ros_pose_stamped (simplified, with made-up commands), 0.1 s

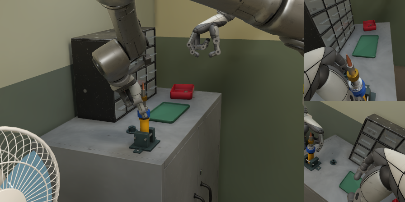R 493 -96 1138, -9 22 -97, 93 37 0, 16, tips 16 28 122, 18 74 124, 7 47 80, -11 43 71. L 555 173 1012, -28 -28 -92, -71 70 0, 26, tips 14 -22 134, 17 -80 135, 7 -47 80, -11 -43 71. Base. Camera -66 1000 1364, 55 -78 -30, -82 -57 -2
right_pose: {position: {x: 0.4926, y: -0.0957, z: 1.1384}, orientation: {x: -0.556, y: -0.822, z: -0.068, w: 0.101}}
right_gripper: {position: 0.0162}
right_thumb: {thumb_x: 0.0159, thumb_y: 0.0279, thumb_z: 0.1224}
right_index: {index_x: 0.0178, index_y: 0.0738, index_z: 0.1236}
right_middle: {middle_x: 0.0071, middle_y: 0.0468, middle_z: 0.0804}
right_ring: {ring_x: -0.0107, ring_y: 0.0435, ring_z: 0.0711}
left_pose: {position: {x: 0.5547, y: 0.1725, z: 1.0115}, orientation: {x: 0.380, y: -0.903, z: 0.077, w: 0.188}}
left_gripper: {position: 0.0257}
left_thumb: {thumb_x: 0.0138, thumb_y: -0.0216, thumb_z: 0.1344}
left_index: {index_x: 0.0166, index_y: -0.0798, index_z: 0.1353}
left_middle: {middle_x: 0.0069, middle_y: -0.0473, middle_z: 0.0799}
left_ring: {ring_x: -0.0106, ring_y: -0.0432, ring_z: 0.0709}
base: {forward: 0.0000, left: 0.0000, turn_left: 0.000}

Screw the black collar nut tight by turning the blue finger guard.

right_pose: {position: {x: 0.4927, y: -0.0950, z: 1.1385}, orientation: {x: -0.557, y: -0.822, z: -0.068, w: 0.101}}
right_thumb: {thumb_x: 0.0157, thumb_y: 0.0279, thumb_z: 0.1223}
right_index: {index_x: 0.0174, index_y: 0.0730, index_z: 0.1236}
right_middle: {middle_x: 0.0071, middle_y: 0.0468, middle_z: 0.0797}
right_ring: {ring_x: -0.0107, ring_y: 0.0435, ring_z: 0.0712}
left_pose: {position: {x: 0.5551, y: 0.1736, z: 1.0105}, orientation: {x: 0.379, y: -0.903, z: 0.078, w: 0.185}}
left_thumb: {thumb_x: 0.0140, thumb_y: -0.0216, thumb_z: 0.1344}
left_index: {index_x: 0.0166, index_y: -0.0792, index_z: 0.1353}
left_middle: {middle_x: 0.0069, middle_y: -0.0473, middle_z: 0.0800}
left_ring: {ring_x: -0.0106, ring_y: -0.0432, ring_z: 0.0703}
